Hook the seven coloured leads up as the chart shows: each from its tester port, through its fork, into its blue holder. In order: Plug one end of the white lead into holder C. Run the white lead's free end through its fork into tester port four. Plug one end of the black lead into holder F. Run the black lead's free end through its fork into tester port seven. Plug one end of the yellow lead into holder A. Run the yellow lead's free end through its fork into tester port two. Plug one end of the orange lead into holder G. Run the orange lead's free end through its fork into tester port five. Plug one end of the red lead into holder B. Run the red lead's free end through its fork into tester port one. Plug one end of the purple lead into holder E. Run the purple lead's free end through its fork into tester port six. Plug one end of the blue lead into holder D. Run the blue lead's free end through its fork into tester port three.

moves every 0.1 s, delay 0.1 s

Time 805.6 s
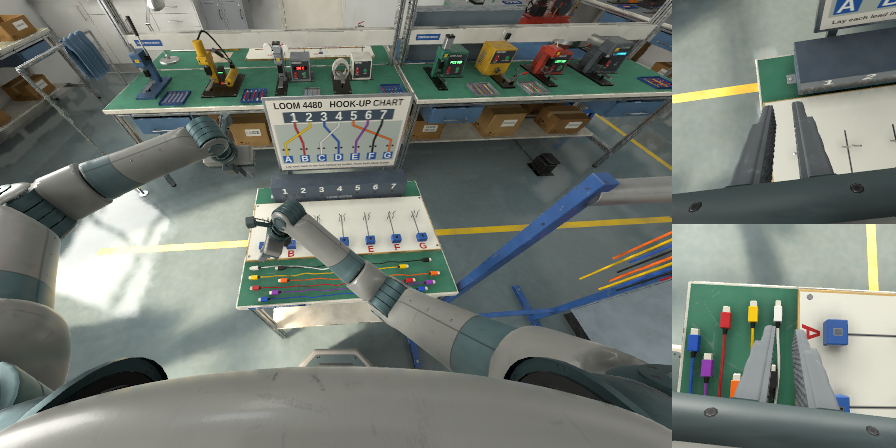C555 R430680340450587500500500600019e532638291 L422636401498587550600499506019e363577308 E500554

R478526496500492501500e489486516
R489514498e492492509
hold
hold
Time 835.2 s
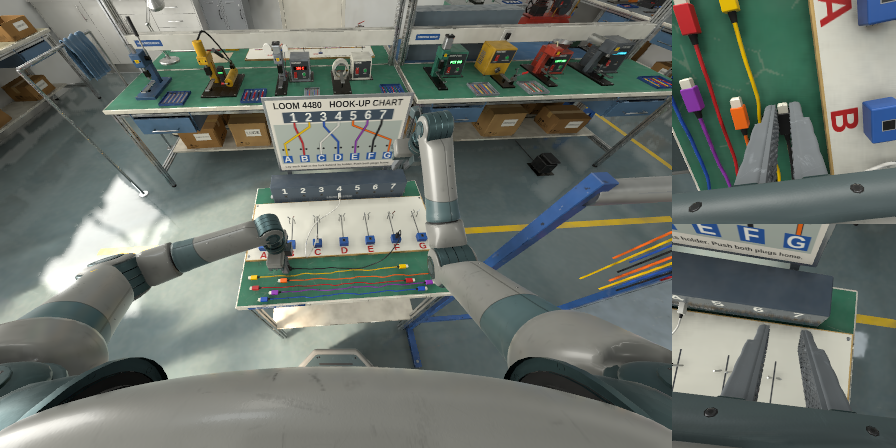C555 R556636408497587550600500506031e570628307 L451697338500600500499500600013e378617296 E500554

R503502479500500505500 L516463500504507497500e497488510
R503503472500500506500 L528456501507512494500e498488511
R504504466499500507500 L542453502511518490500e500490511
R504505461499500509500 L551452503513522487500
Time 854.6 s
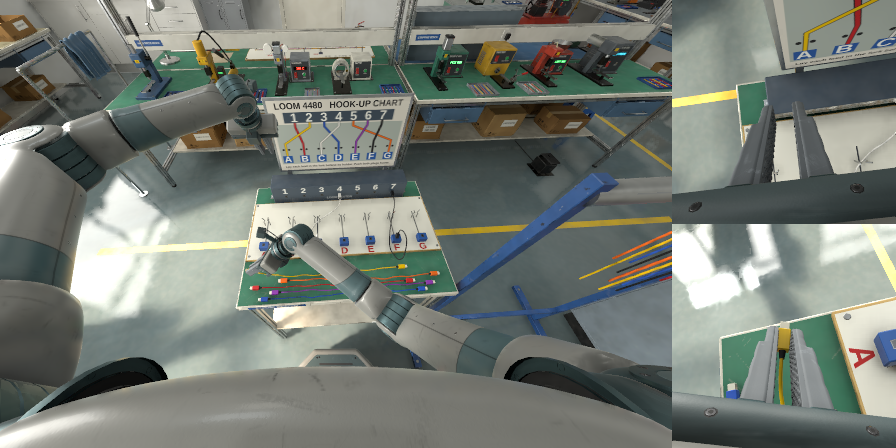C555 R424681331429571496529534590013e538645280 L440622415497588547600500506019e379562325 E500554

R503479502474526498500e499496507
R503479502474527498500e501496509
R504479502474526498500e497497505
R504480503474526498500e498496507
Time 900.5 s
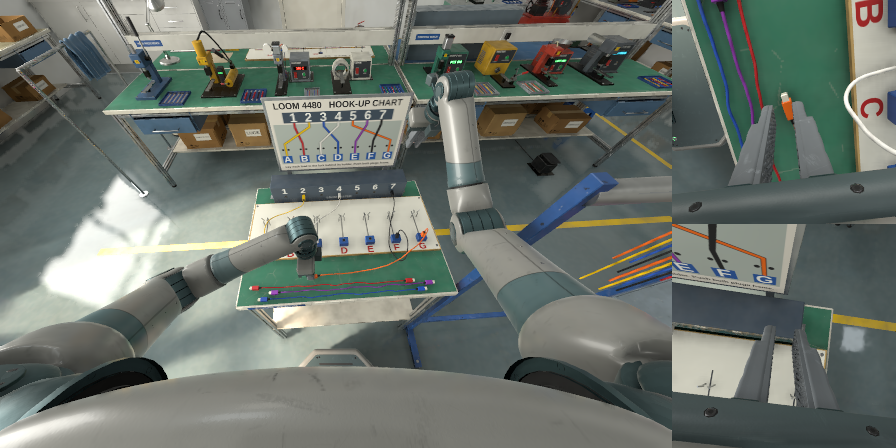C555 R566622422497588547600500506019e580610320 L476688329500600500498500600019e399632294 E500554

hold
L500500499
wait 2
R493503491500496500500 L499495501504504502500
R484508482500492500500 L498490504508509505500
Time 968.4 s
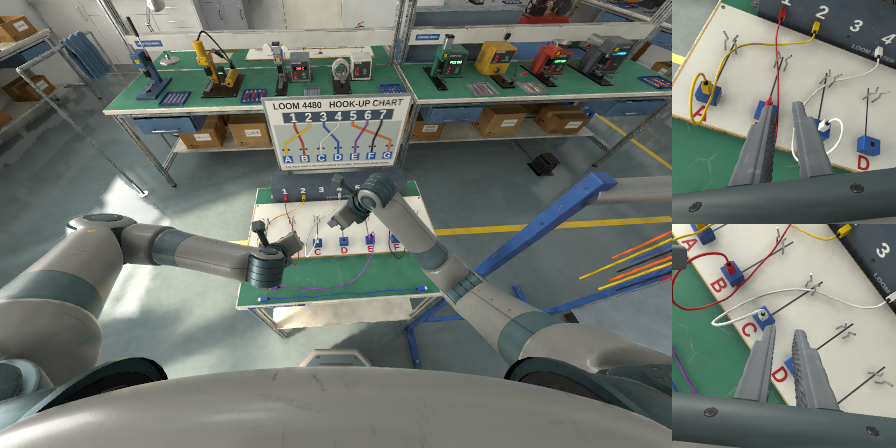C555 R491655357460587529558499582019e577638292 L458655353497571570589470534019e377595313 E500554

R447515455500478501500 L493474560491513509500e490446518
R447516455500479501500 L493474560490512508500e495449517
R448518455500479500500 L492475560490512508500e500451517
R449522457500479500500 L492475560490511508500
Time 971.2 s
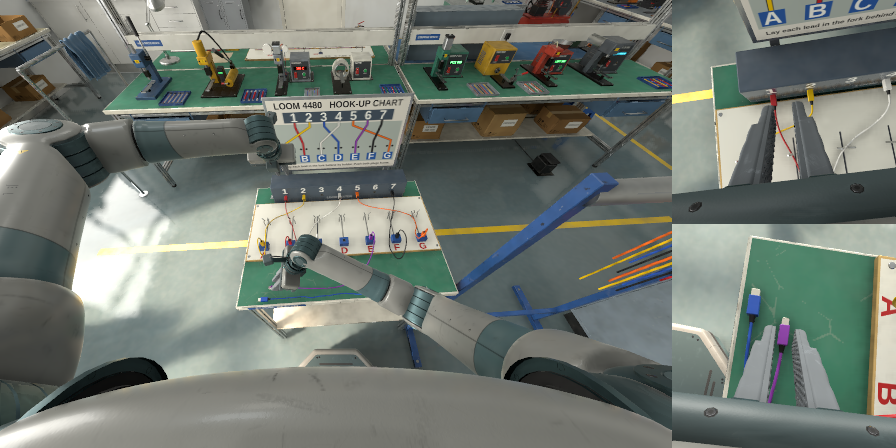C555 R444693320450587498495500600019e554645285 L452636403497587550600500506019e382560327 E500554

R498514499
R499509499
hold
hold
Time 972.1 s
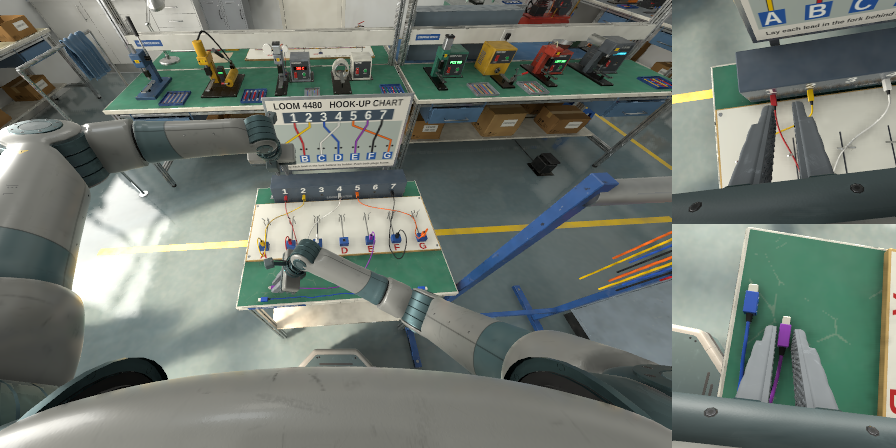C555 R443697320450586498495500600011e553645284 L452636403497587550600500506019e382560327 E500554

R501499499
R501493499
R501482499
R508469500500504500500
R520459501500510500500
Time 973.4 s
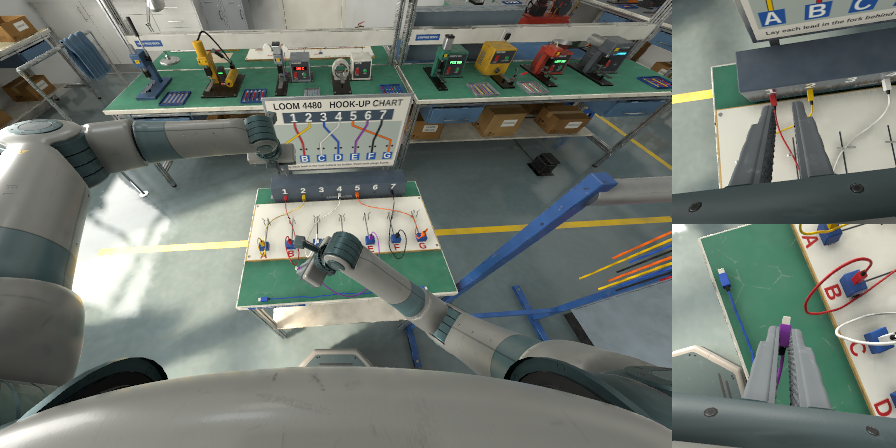C555 R476665325457586526552500586010e571649273 L452636403497587550600500506019e382560328 E500554

R571488531500537500500
R571492534500538499500
R571493536501538499500
R570494536501538499500
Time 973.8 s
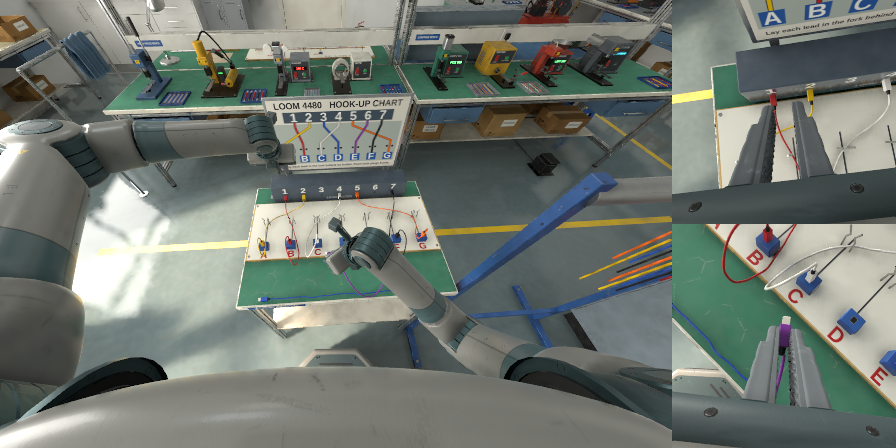C555 R500660335471586541583501556010e577650267 L452636403497587550600500506019e382560328 E500554

R567495539501535499500
R562497545500532499500
R552498553500526499500
R538500561500518499500
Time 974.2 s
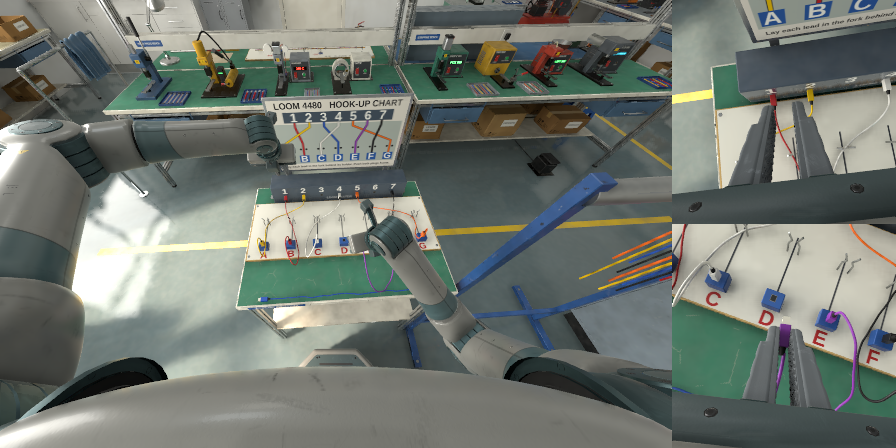C555 R522659350490586549598500519010e578649269 L452636403497587550600500506019e382560328 E500554

R525502566501511500500
R515505568501505500500
R508509567
R504515563
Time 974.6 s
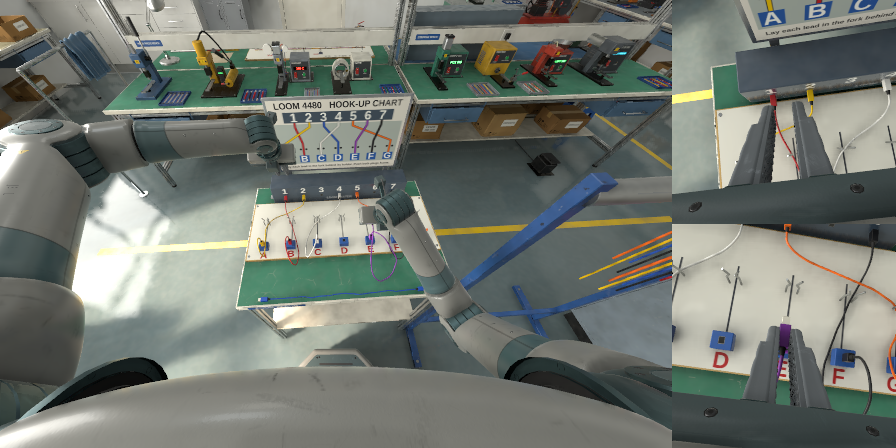C555 R531660372497587550600500506010e576645281 L452636403497587550600500506019e382560327 E500554

R500521558
R498526553
R498529547
R498532539503500500500
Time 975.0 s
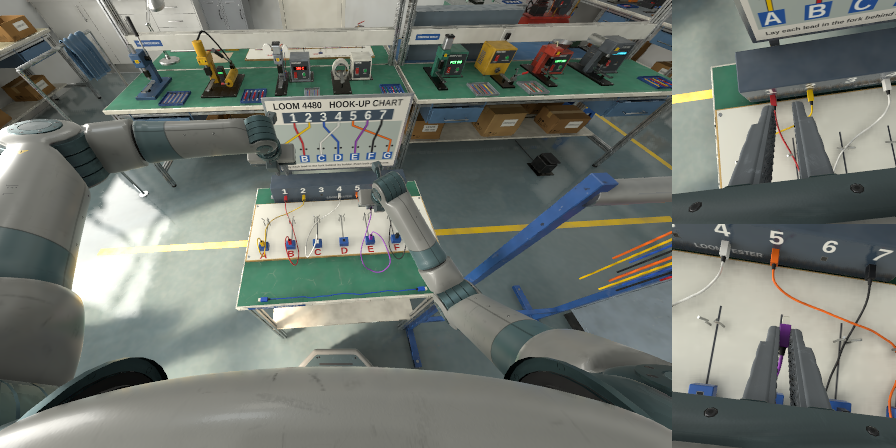C555 R531667390498587550600500505010e574641289 L452636403497587550600500506019e382560327 E500554

R498532530505500500500
R498531521507499500500
R499527516508499501500
R499523513509499501500
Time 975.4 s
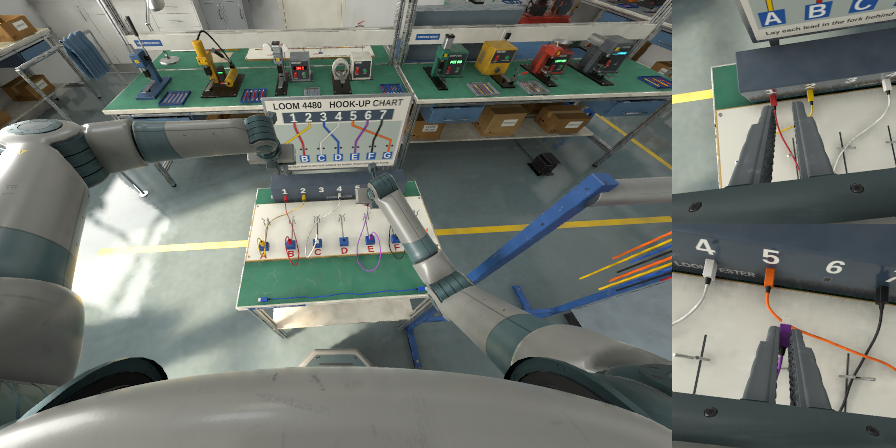C555 R531677402498585553600499505010e570640291 L452636403497587550600500506019e382560327 E500554

R499520513510500501500
R499517512509500501500
R503512511507500500500
R511504511
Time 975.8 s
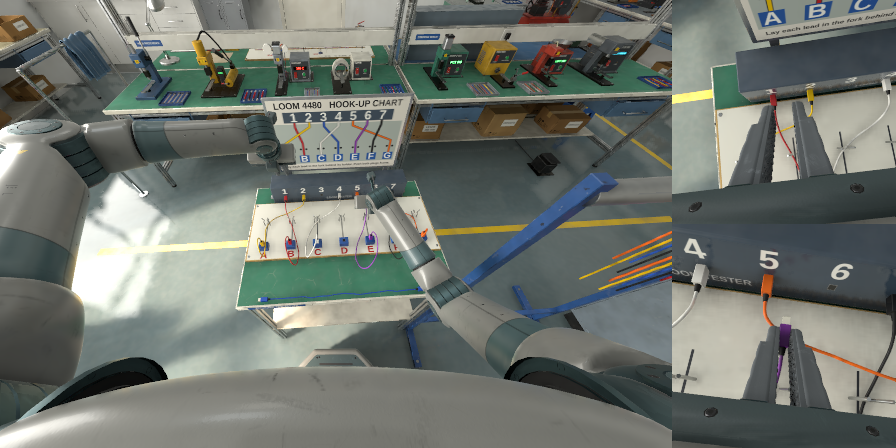C555 R531685407497579562600500505010e569642289 L452636403497587550600500506019e382560327 E500554

R520497511501500500500
R526493513499500500500
R526496513495500500500
R523501515492500500500
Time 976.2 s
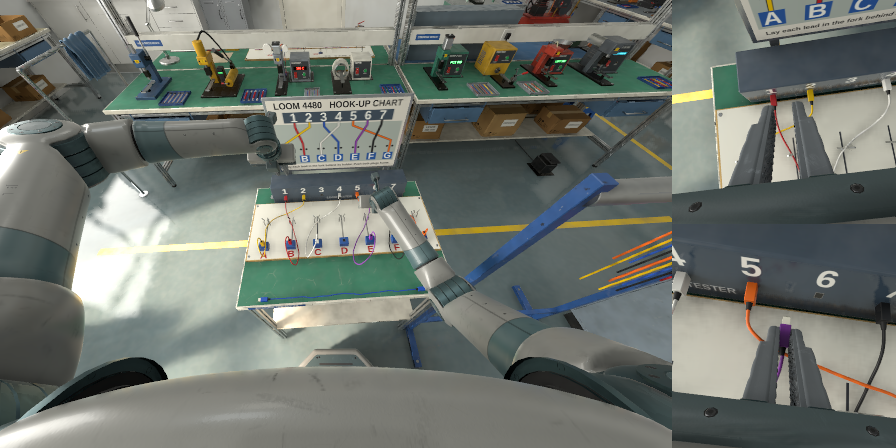C555 R536686411497577564600499505010e572641290 L452636403497587550600500506019e382560327 E500554

R518505514489500500500
R514507513488500499500
R509506509490500499500
R505503504
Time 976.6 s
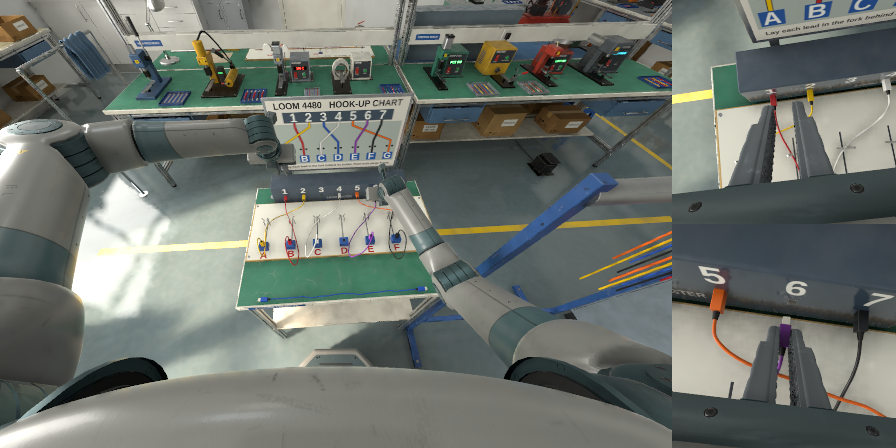C555 R543687416497584555600500505010e573634298 L452636403497587550600500506019e382560327 E500554

hold
hold
hold
hold
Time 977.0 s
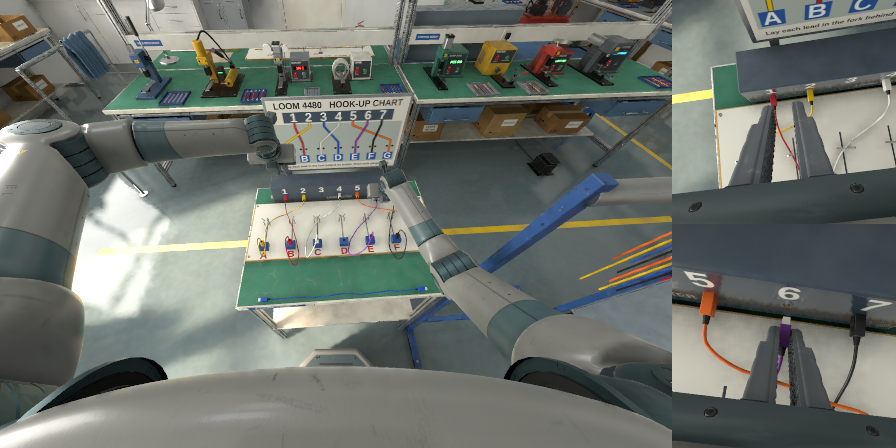C555 R544688417498586550600500505010e572632302 L452636403497587550600500506019e382560327 E500554

R499497501
R498495504
R498494506
R499496506
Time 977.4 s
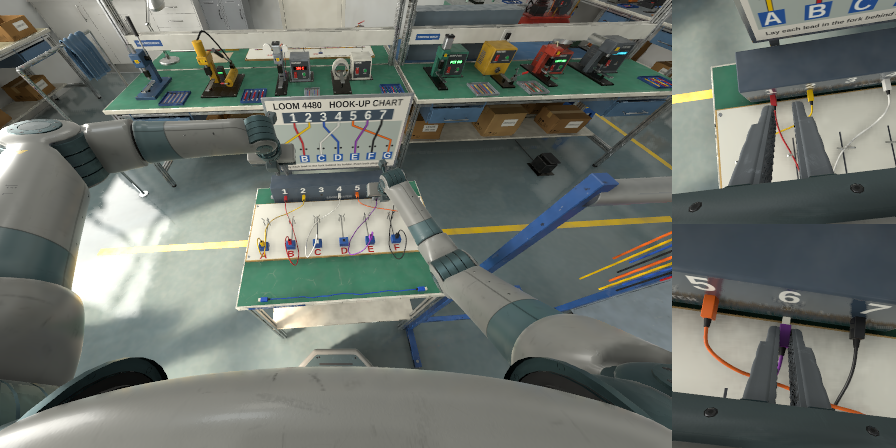C555 R544688418498586550600500505010e572631303 L452636403497587550600500506019e382560327 E500554

R500497507
R500498507
R500498507
R500499508
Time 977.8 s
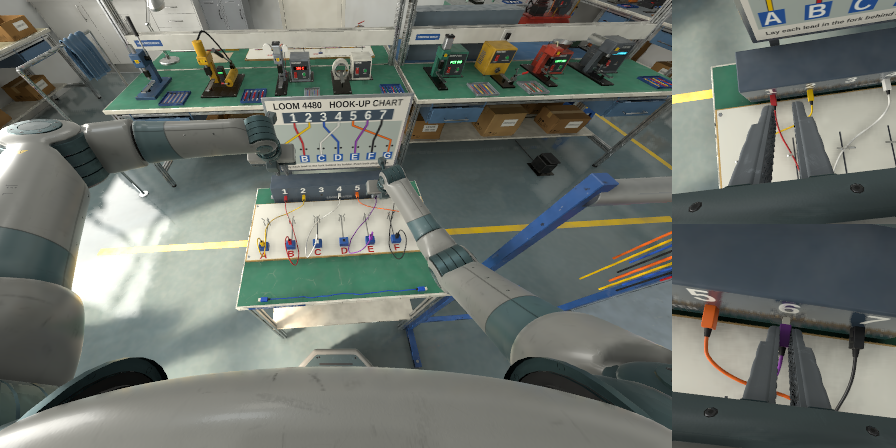C555 R543687421497587550600500506010e570629306 L452636403497587550600500506019e382560327 E500554

R500498509
R500498511
hold
hold
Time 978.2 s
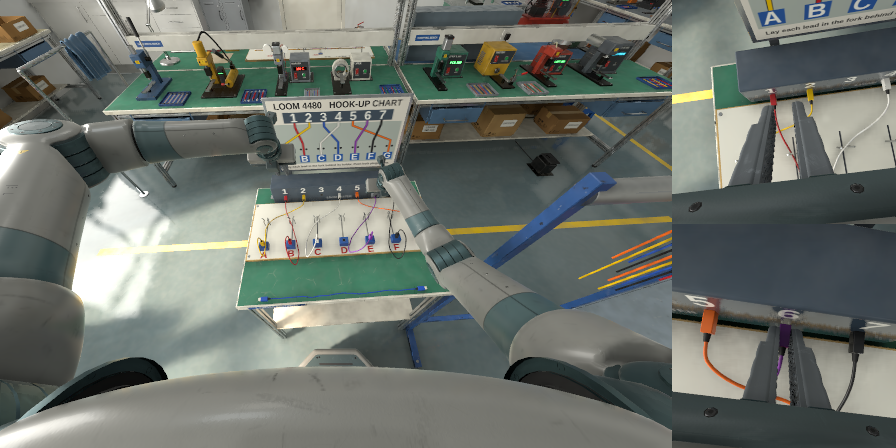C554 R543687424498587549600500506010e569627309 L452636403497587550600500506019e382560328 E500554

hold
hold
R501499501
R501499497
hold
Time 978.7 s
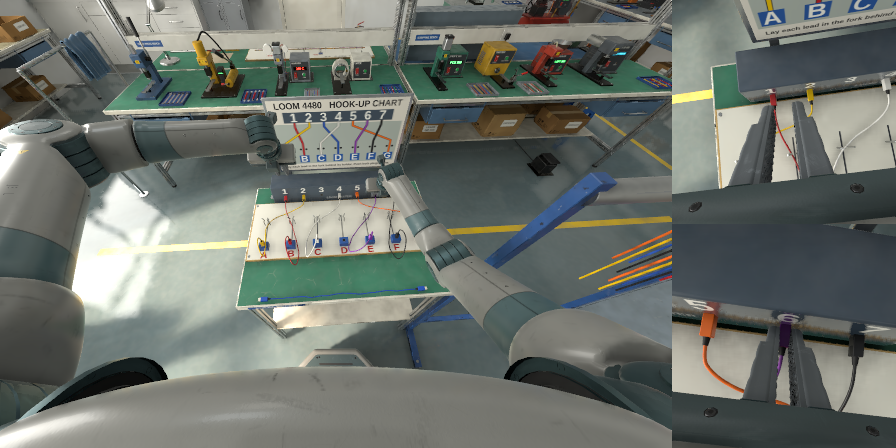C555 R543687423498587550600500505010e569628307 L452636403497587550600500506019e382560327 E500554

R501499497
hold
hold
hold
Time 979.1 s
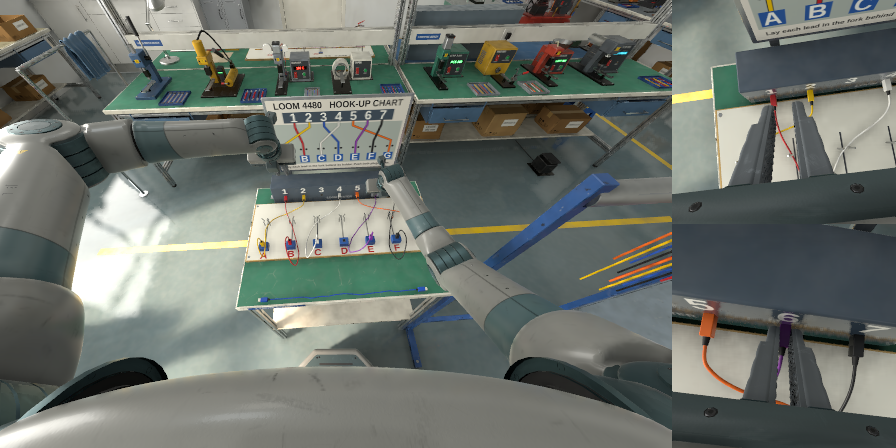C555 R543687422498586551600500505010e570628306 L452636403497587550600500506019e382560327 E500554

hold
R501499497499500500510
R501499497499500500508
hold
hold
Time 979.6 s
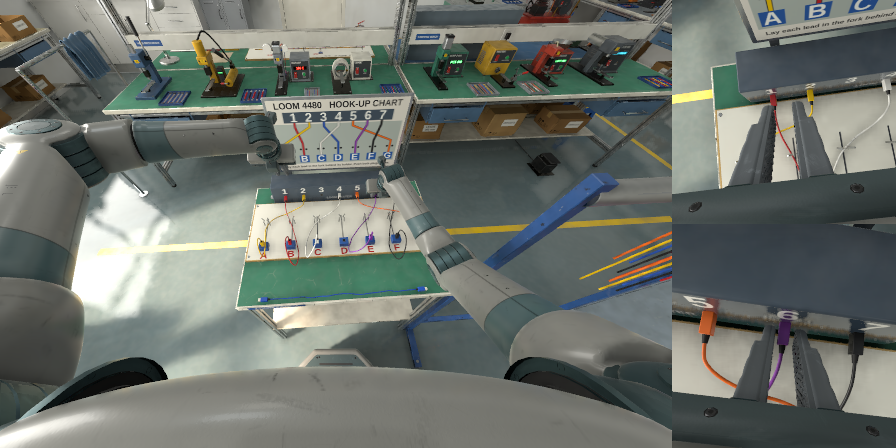C555 R543687422498587550600500505018e570628306 L452636403497587550600500506019e382560327 E500554

R500493497 L505501496500502500500
R500483494 L514503489501505499500
R502469491 L527506480502510499500
R504456487e516498499 L540509471502515498500
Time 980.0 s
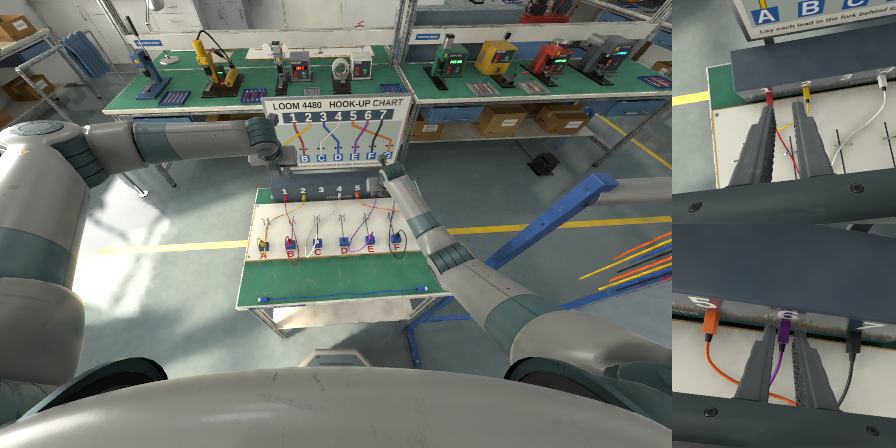C555 R543683421498587550600500505018e571629305 L456637400500586550600499501019e382561327 E500554

R508446484 L550512464503519498500e508513503
R514440483 L556515460503521497500e510514504
R519437483 L558515459503521497500e513516505
R522436483 L559515458503522497500e516517506
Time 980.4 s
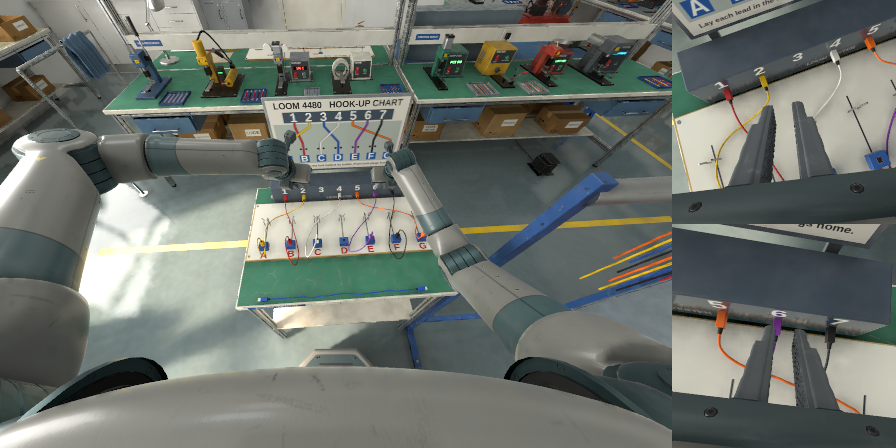C555 R547663416498586550600500505018e579627305 L473642387514584552597497477019e384566328 E500554

R523437483 L559516458503522497500e518520506
R522439483 L559516458503522497500e520519507
R519447485 L559515458503522497500e522520507
R514459488 L559515458503522497500e525518508
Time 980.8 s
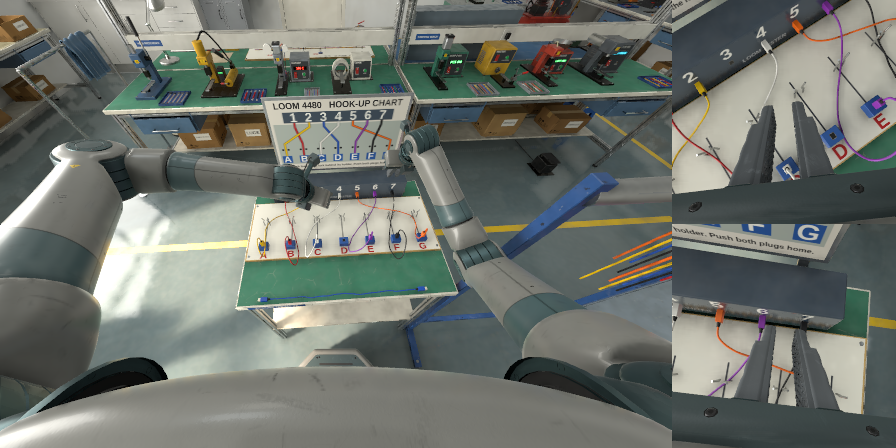C555 R553645411497586550600500505018e585624306 L491647375528582549590496456019e389570330 E500554

R509473493 L559515457503522497500
R504486496 L559515458503522497500
L558515458503522497500
L558516458503522497500e534518507
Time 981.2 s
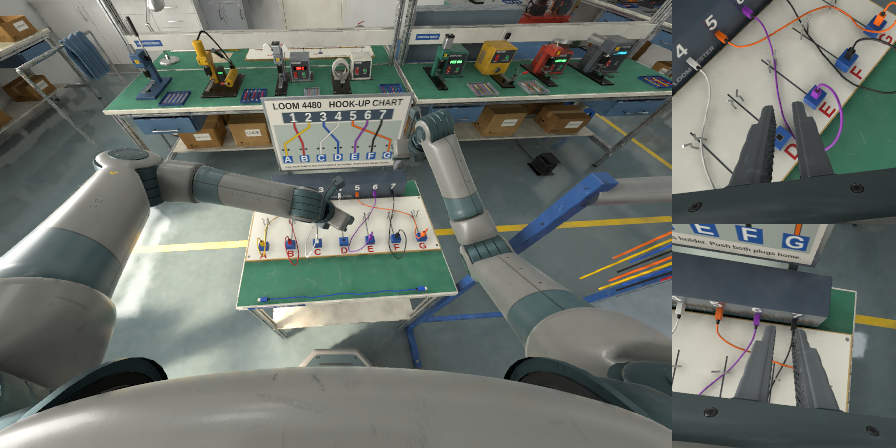C555 R556636409497587550600500505018e588621308 L514653359545579542573495431019e401579333 E500554

L558516457503522497500e536515507
L558515458503522497500
L558515457503522497500
L558516458503522497500
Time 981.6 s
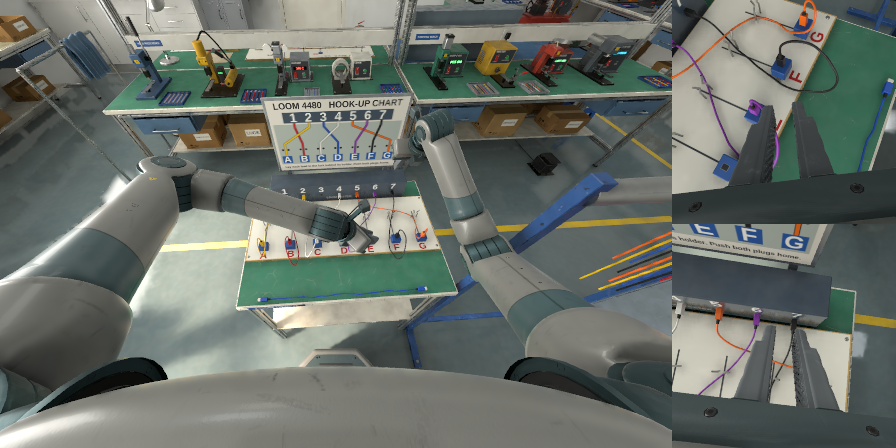C555 R556636408498587550600500505018e588621308 L534659344557576531552496415019e415585335 E500554

L557519459502522497500e545513503
L555523460502521497500e546512502
L552530462502520497500e546515499
L548537464503518497500e546519495
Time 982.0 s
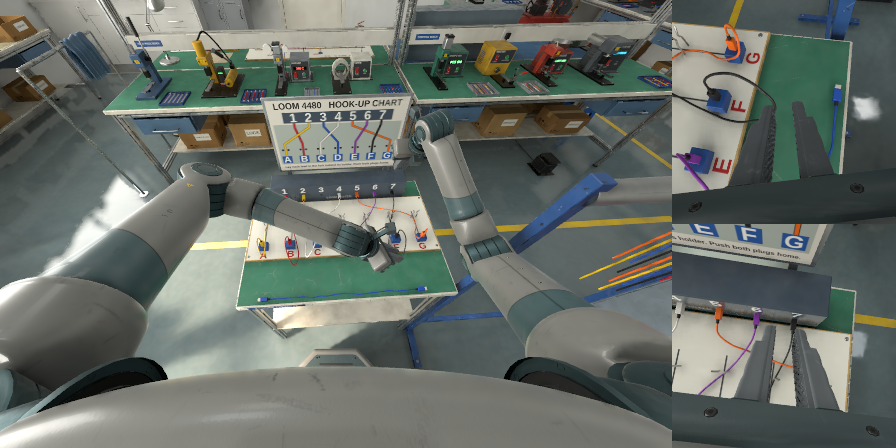C555 R556636408498587550600500505018e588621308 L553667330566573517529497404019e430590335 E500554

L543541468503517497500e544520492
L538543470502515498500e542522489
L532538476502512498500e537519489
L524529481501509499500e529514491
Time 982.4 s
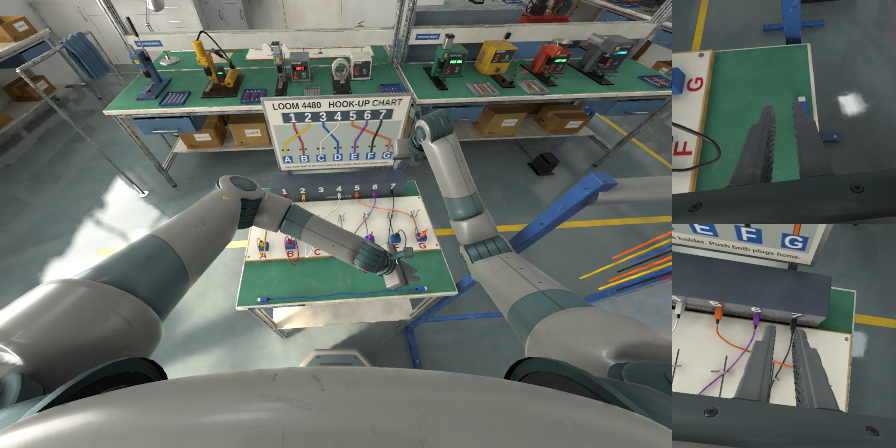C555 R556636409498587550600500505018e588621308 L567682320570571507510499401019e445598331 E500554

L514518488501506499500e519507494
L506509493e510503497
Le504500499
hold
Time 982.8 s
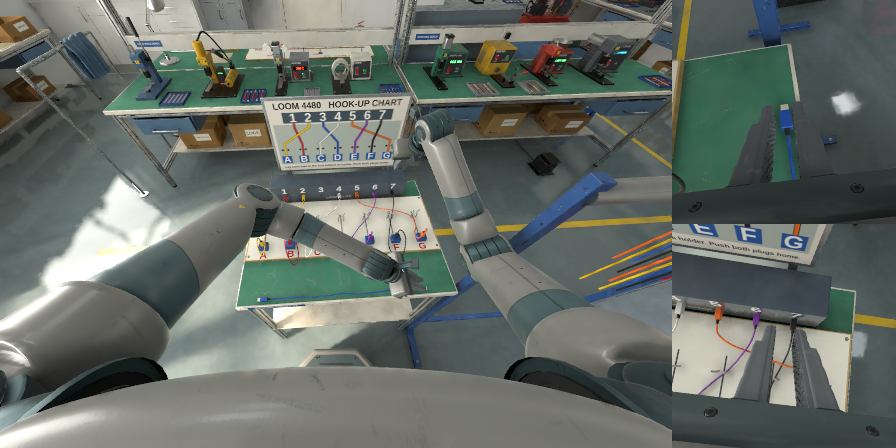C555 R556636409497587550600500505018e588621308 L571687317571571503505500400019e450600330 E500554

hold
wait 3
R498498499 L498498499
hold
hold
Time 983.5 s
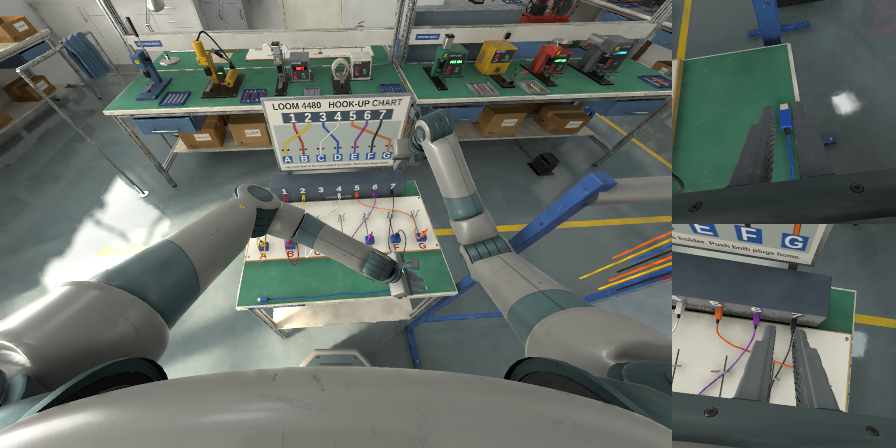C555 R556636409497587550600500505018e588621308 L571687317571571503505500400019e449600330 E500554

hold
hold
L501506500
L503513500
L504517500
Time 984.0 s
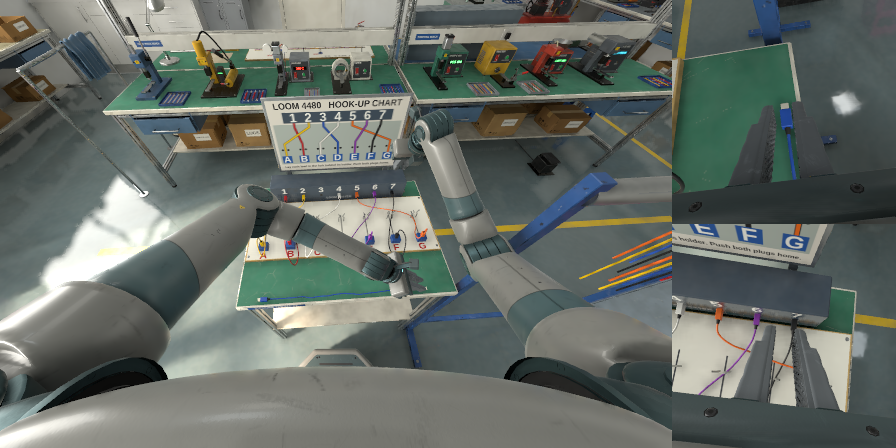C555 R556636409497587550600500505018e588621308 L571689317571571503505500400019e450601329 E500554

L505518499
L504516499
L503514499
L501509499
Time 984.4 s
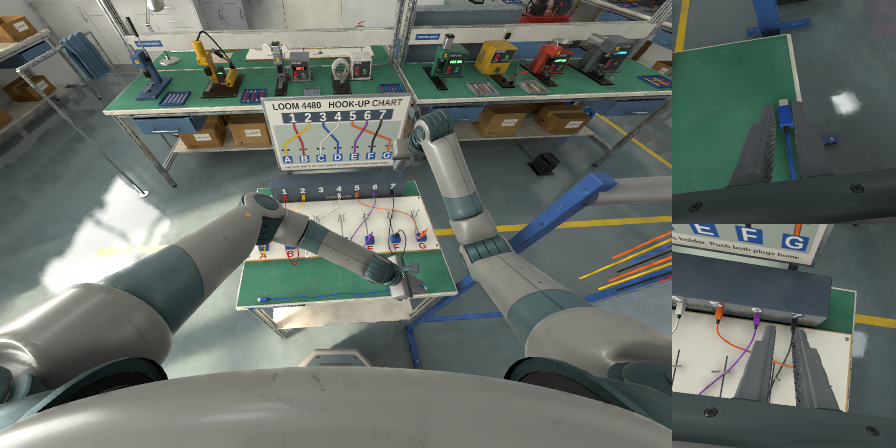C555 R556636409497587550600500505018e588621308 L573695317571571503505500400019e452604327 E500554

hold
hold
hold
L499499499500500500481
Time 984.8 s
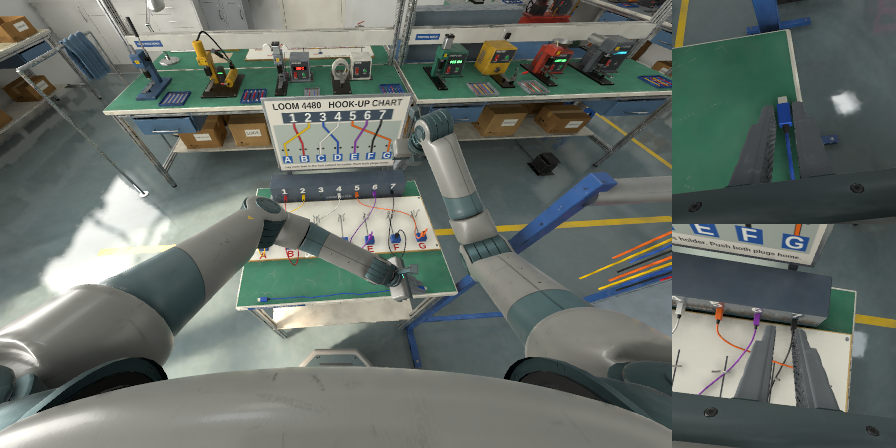C555 R556636409497587550600500505018e588621308 L573696317571571503505500400019e453606326 E500554

hold
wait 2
L499497499500499500500
L499488499499498500500
L498478500496495500500
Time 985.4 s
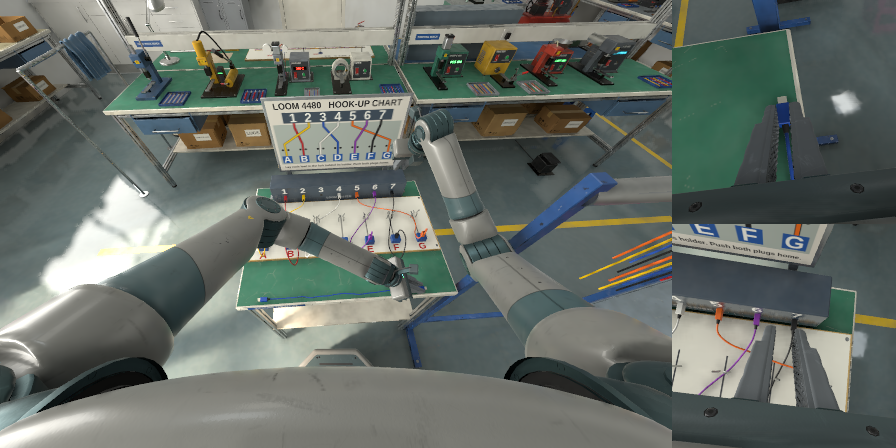C555 R556636409497587550600500505018e588621308 L573696317571571504505500400013e453606326 E500554

L492470501490489499500
L485468502483483499500
L478471503478479498500
L473475505475476498500e462503501
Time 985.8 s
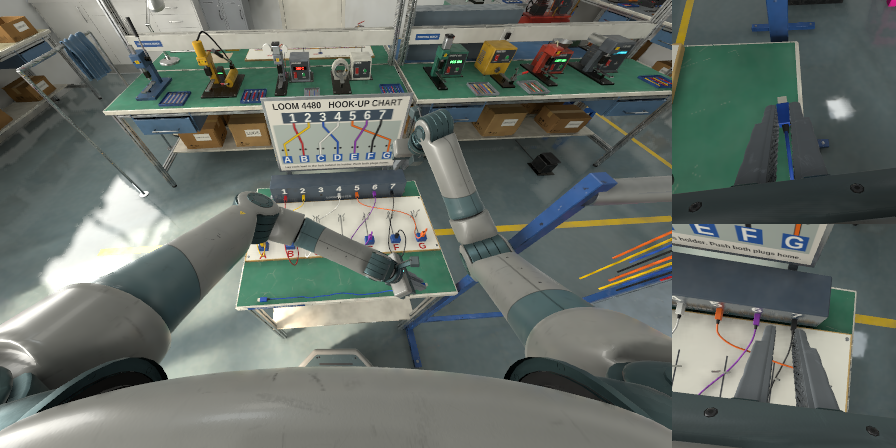C555 R556636409497587550600500505018e587621308 L571688318570571504517490402013e448604328 E500554

L471478505474475498500e460507497
L471479505474474498500e460508495
L471479505474474498500e461509492
L470479505474474498500e462510491
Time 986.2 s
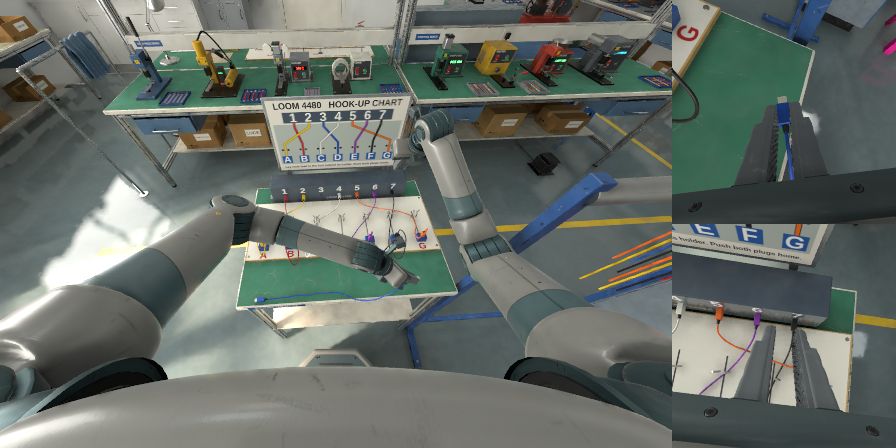C555 R556636409497587550600500505018e588621308 L561679321570571504546458422013e431607326 E500554

L470479505474474498500e462510489
L470480505474474498500e464509488
L470481506474474498500e466508488
L470481508474474498500e467506488
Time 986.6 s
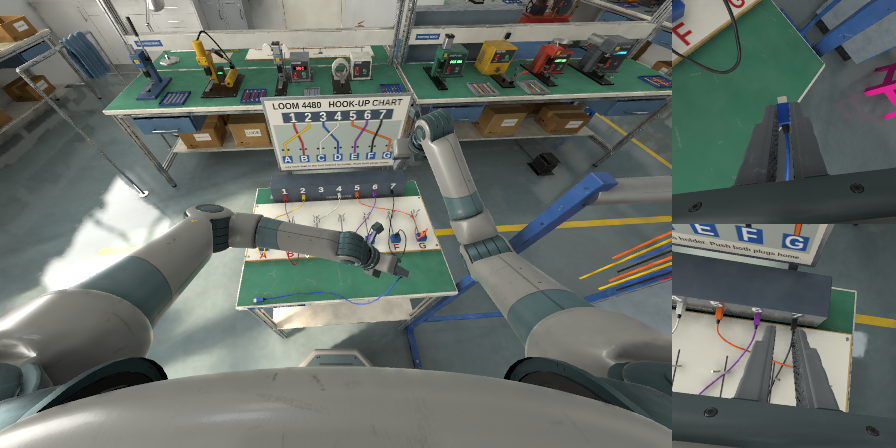C555 R556636409497587550600500506018e588621308 L551672323570571503565438457013e418611322 E500554

L470483511474474498500e468505488
L470484515475473498500e470503488
L469487518474474498500
L468489522474474498500
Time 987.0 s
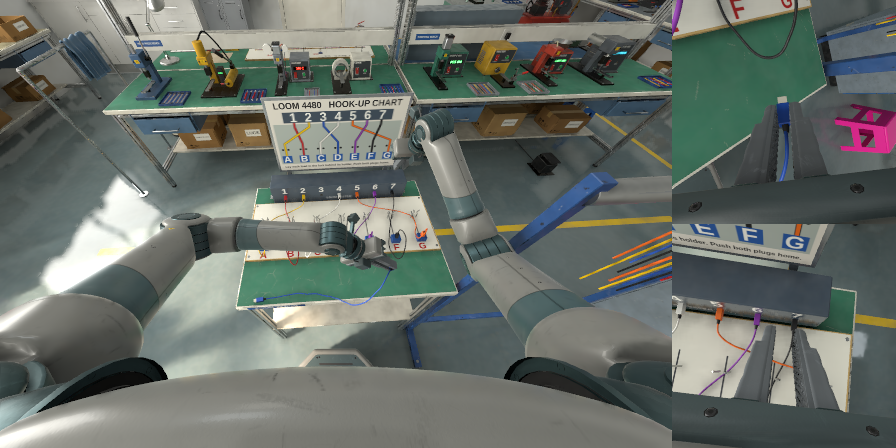C555 R556636409497587550600500505018e588621308 L541666327570571504571430500013e407612318 E500554

L468492525474474498500
L468494528474474498500
L467495531474474498500
L467496533474474498500
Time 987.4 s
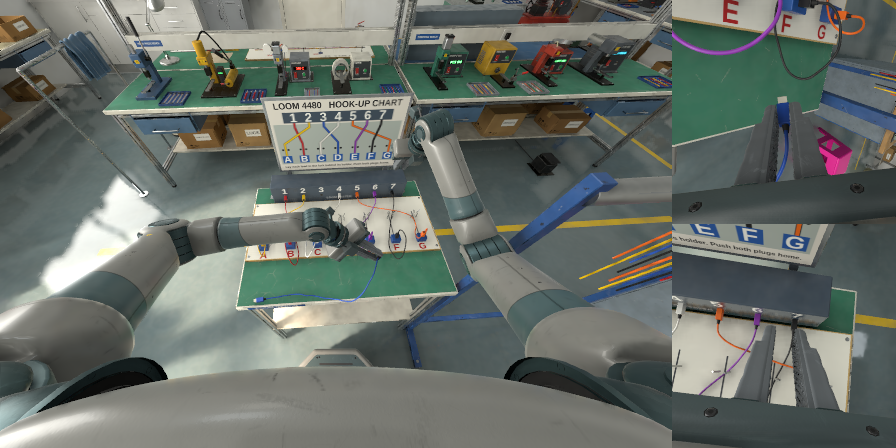C555 R556636409497587550600500505018e588621308 L531664335571571503565434538013e401612315 E500554

L467496533474474498500
L466496534475473499500
L467496534475473499500
L467497534475474499500e487493498
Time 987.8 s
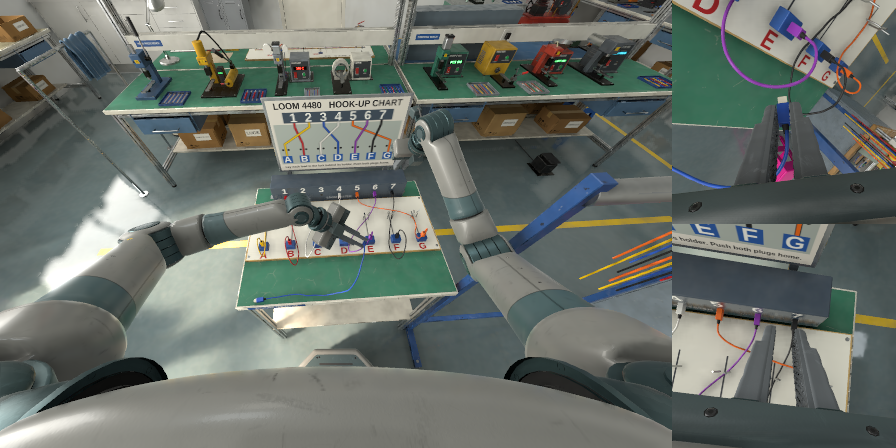C555 R556636409498587550600500505018e588621308 L518663349571571504542454578013e392611312 E500554

L469501532475474498500e490495498
L472508530475475498500e494498498
L478523523477477498500
L485535516480480499500
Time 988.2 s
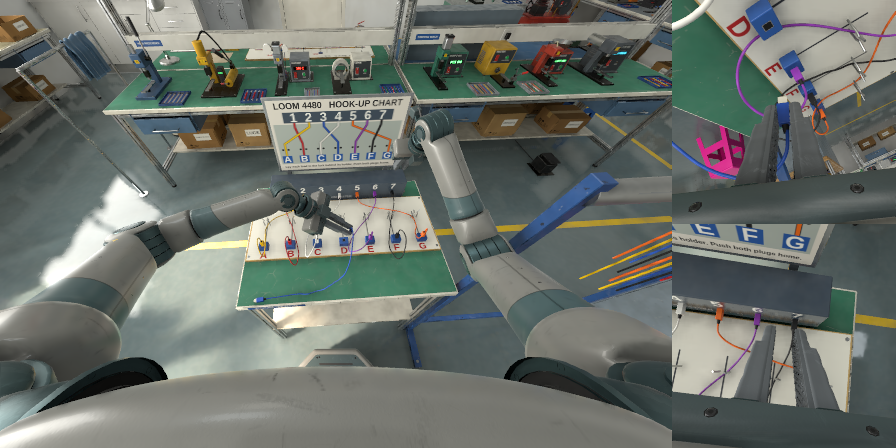C555 R556636409498587550600500505018e588621308 L509663359571571504518477596013e389609312 E500554

L492537510485484499500
L496530505490488500500
L498518502495493500500
L499508500
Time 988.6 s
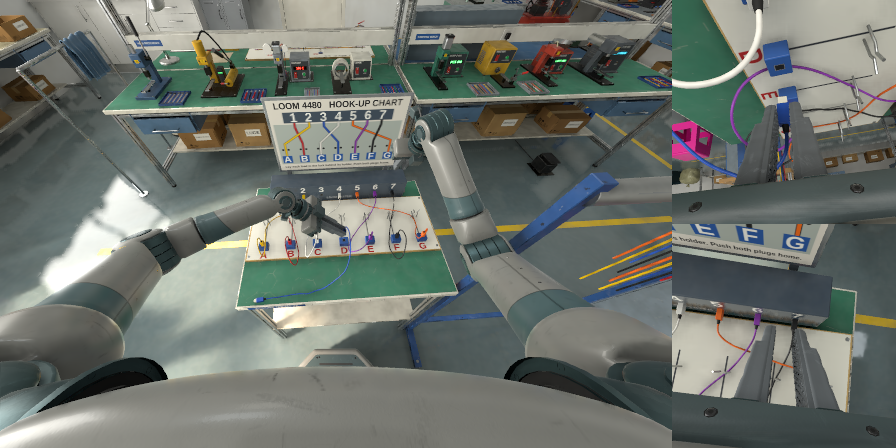C555 R556636409498587550600500505018e588621308 L505675364571570503498498600013e392614309 E500554

hold
hold
L500499499
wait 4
L501499499
hold
hold
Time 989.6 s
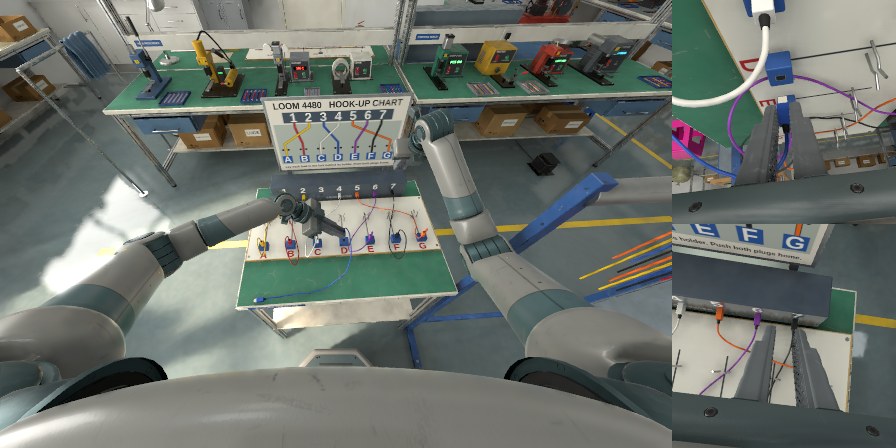C555 R556636409498587550600500505018e588621308 L505677364571571504495500600013e392615308 E500554

L501505499499500500500
L501510499
L501514499
L500513499
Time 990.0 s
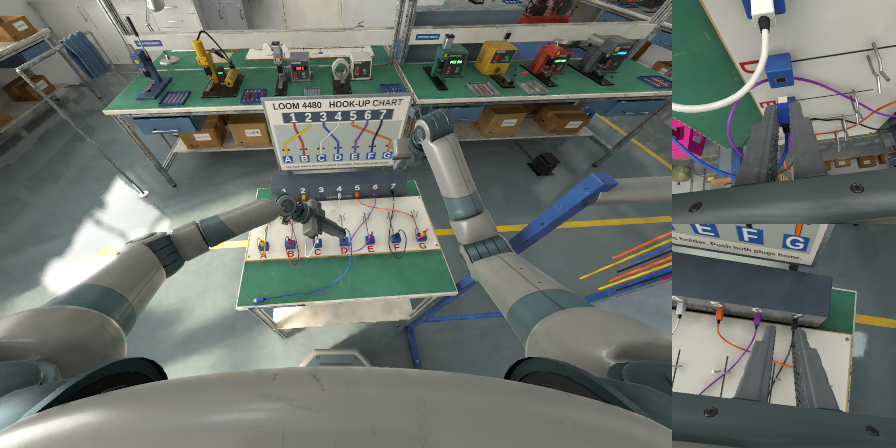C555 R556636409498587550600500505018e588621308 L505679364571571503495500600013e393616308 E500554

L500511499
L499509499
L500508499
L500507499
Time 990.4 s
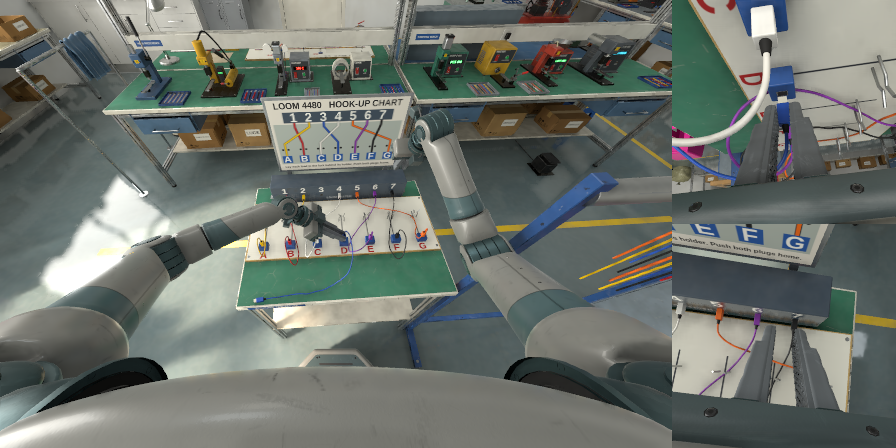C555 R556636409498587550600500505018e588621308 L505684364571571503495501600013e395618307 E500554

L500507499500500501500
L500510498
L500511498500500502500
L500512498
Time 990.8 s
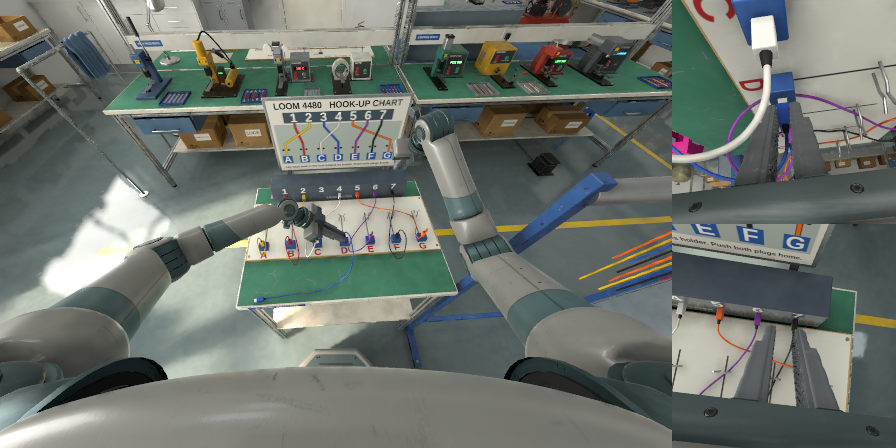C555 R556636409498587550600500505018e588621309 L505685365571571503495500600013e396619307 E500554

L500511498
hold
L500507498
hold
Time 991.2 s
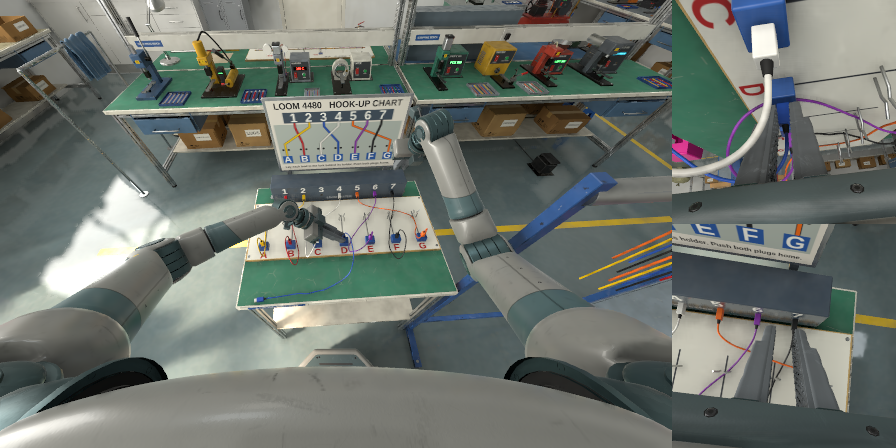C554 R556636409498587550600500505018e588621309 L505687365571571504495500600013e396619307 E500554

hold
L501502498
L501497498500500501500
hold
L501496499
hold
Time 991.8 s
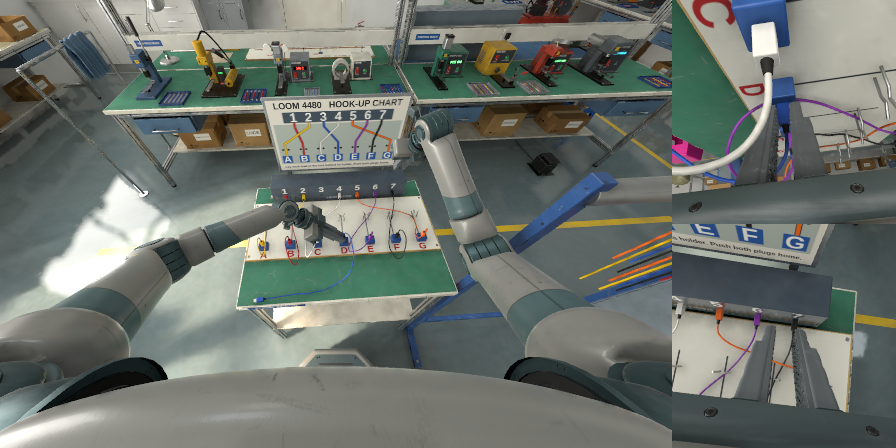C555 R556636409498587550600500505018e588621308 L505686364570571504495500600013e395619307 E500554

hold
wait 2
L500499499500500500500
hold
hold
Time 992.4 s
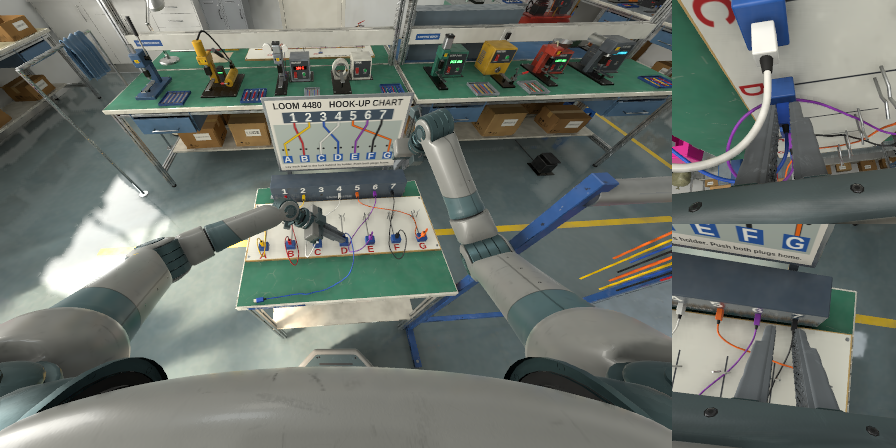C555 R556636408498587550600500505018e588621308 L505686364569572503495500600013e396619307 E500554

hold
hold
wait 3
L500499499500500500510
L500499499500500500506
